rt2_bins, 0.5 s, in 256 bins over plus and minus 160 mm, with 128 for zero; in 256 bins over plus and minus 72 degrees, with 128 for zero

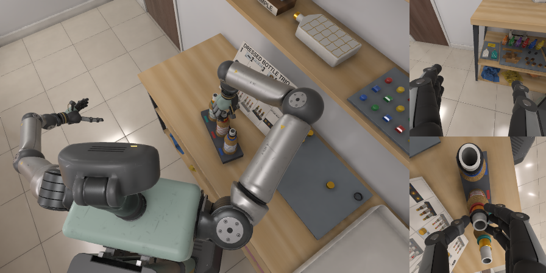R 556 -158 221, -1 4 -100, -46 89 4, 34, tips 0 -24 144, 23 20 146, 0 28 147, -23 17 145. L 565 577 17, 69 -46 -56, -58 -81 -6, 126, tips 0 76 145, 23 -74 146, 0 -73 147, -23 -74 147. Base. Camera -6 -199 1155, 42 10 -90, 19 -98 -3

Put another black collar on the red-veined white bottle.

0 128 128 128 128 128 128 160 128 122 128 128 136 129 128 133 127 128 137 129 128 128 128 128 128 128 0 128 128 128 128 128 128 128 128 128 128 128 128 128 128 128
